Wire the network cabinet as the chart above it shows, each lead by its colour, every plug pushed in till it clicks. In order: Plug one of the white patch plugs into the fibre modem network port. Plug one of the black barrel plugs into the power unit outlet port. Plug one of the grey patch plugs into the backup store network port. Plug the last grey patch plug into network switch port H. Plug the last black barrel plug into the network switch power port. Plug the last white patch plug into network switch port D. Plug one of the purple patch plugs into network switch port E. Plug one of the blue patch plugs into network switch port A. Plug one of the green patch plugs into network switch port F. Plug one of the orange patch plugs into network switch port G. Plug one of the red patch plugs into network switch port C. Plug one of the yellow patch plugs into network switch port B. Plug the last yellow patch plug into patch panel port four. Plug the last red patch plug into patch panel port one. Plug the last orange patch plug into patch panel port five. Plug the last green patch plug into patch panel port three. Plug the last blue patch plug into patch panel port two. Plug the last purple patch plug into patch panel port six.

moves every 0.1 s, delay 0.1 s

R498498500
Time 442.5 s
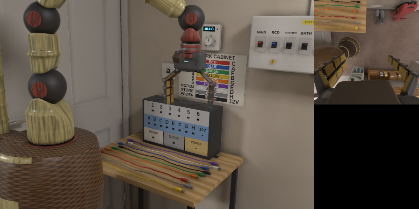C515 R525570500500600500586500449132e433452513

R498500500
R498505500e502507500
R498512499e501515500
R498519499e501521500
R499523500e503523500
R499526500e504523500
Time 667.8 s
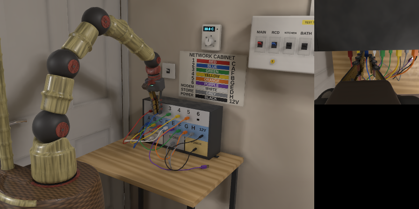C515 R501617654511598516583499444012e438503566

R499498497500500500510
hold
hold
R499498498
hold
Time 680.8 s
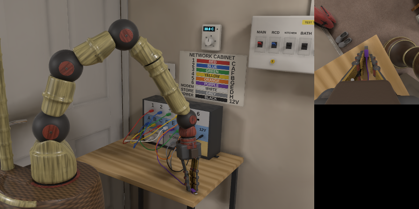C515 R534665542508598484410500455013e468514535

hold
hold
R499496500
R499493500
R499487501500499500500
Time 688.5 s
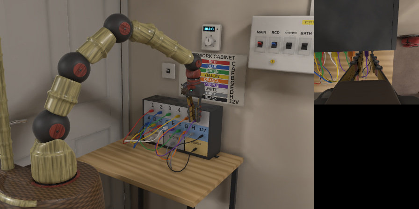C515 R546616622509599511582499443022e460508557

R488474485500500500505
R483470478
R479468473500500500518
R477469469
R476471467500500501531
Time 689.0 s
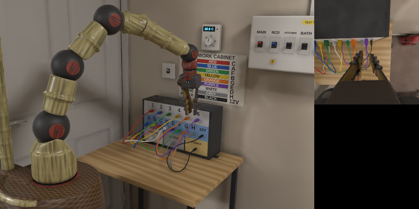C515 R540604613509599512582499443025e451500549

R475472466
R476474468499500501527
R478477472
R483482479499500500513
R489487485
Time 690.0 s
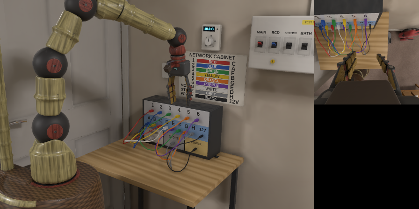C515 R525587592509599512582499443070e432489533

R498498499
hold
R498498499
R498498499
hold
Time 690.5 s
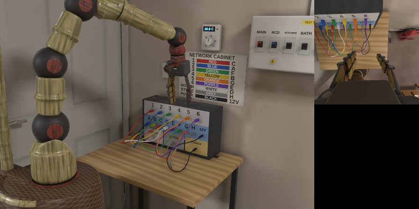C515 R525587592509599511582499443070e432489533

hold
hold
hold
hold
hold
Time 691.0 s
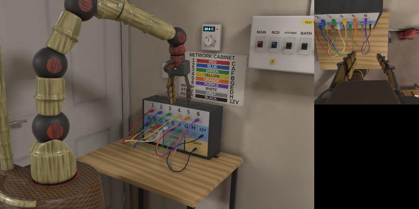C515 R525587592509599511582499443070e432489533

done
